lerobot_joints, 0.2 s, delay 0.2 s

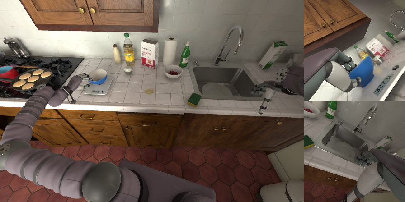R joints -25 5 -32 106 -19 32 1, 579 -363 188, 0 0 -100, 100 0 0, 114, tips 15 -24 137, 21 109 141, 4 109 141, -13 110 136, -28 111 118. L joints 100 69 91 75 9 41 -103, 576 648 66, 81 -17 -56, -52 24 -82, 2, tips 15 -33 139, 21 -51 140, 4 -49 140, -12 -56 135, -27 -53 120. Torso joints 512. Camera 47 24 644, 63 19 -75, 29 -96 0
{"right_j1.pos": -25.4, "right_j2.pos": 5.1, "right_j3.pos": -31.7, "right_j4.pos": 105.8, "right_j5.pos": -19.1, "right_j6.pos": 31.8, "right_j7.pos": 0.8, "right_grip.pos": 100, "right_thumb_x.pos": 15.1, "right_thumb_y.pos": -24.4, "right_thumb_z.pos": 137.4, "right_index_x.pos": 21.1, "right_index_y.pos": 109.2, "right_index_z.pos": 140.6, "right_middle_x.pos": 3.9, "right_middle_y.pos": 109.5, "right_middle_z.pos": 140.5, "right_ring_x.pos": -12.6, "right_ring_y.pos": 110.0, "right_ring_z.pos": 135.9, "right_little_x.pos": -28.1, "right_little_y.pos": 111.1, "right_little_z.pos": 118.2, "left_j1.pos": 100.4, "left_j2.pos": 68.6, "left_j3.pos": 90.6, "left_j4.pos": 74.8, "left_j5.pos": 8.8, "left_j6.pos": 41.3, "left_j7.pos": -102.6, "left_grip.pos": 2, "left_thumb_x.pos": 15.3, "left_thumb_y.pos": -32.8, "left_thumb_z.pos": 139.3, "left_index_x.pos": 20.9, "left_index_y.pos": -50.7, "left_index_z.pos": 140.4, "left_middle_x.pos": 3.7, "left_middle_y.pos": -49.4, "left_middle_z.pos": 140.4, "left_ring_x.pos": -12.3, "left_ring_y.pos": -55.8, "left_ring_z.pos": 135.3, "left_little_x.pos": -27.0, "left_little_y.pos": -53.1, "left_little_z.pos": 120.0, "t1.pos": 512.1}

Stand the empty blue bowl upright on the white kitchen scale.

{"right_j1.pos": -25.4, "right_j2.pos": 5.2, "right_j3.pos": -31.7, "right_j4.pos": 105.7, "right_j5.pos": -19.1, "right_j6.pos": 31.8, "right_j7.pos": 0.9, "right_grip.pos": 100, "right_thumb_x.pos": 15.1, "right_thumb_y.pos": -24.4, "right_thumb_z.pos": 137.4, "right_index_x.pos": 21.1, "right_index_y.pos": 109.2, "right_index_z.pos": 140.6, "right_middle_x.pos": 3.9, "right_middle_y.pos": 109.5, "right_middle_z.pos": 140.5, "right_ring_x.pos": -12.6, "right_ring_y.pos": 110.0, "right_ring_z.pos": 135.9, "right_little_x.pos": -28.1, "right_little_y.pos": 111.1, "right_little_z.pos": 118.2, "left_j1.pos": 100.3, "left_j2.pos": 68.6, "left_j3.pos": 90.5, "left_j4.pos": 74.7, "left_j5.pos": 8.7, "left_j6.pos": 41.4, "left_j7.pos": -102.5, "left_grip.pos": 14, "left_thumb_x.pos": 15.1, "left_thumb_y.pos": -25.0, "left_thumb_z.pos": 139.4, "left_index_x.pos": 21.0, "left_index_y.pos": -58.4, "left_index_z.pos": 140.7, "left_middle_x.pos": 3.7, "left_middle_y.pos": -58.0, "left_middle_z.pos": 140.3, "left_ring_x.pos": -12.6, "left_ring_y.pos": -63.2, "left_ring_z.pos": 135.4, "left_little_x.pos": -27.0, "left_little_y.pos": -60.4, "left_little_z.pos": 120.0, "t1.pos": 512.1}
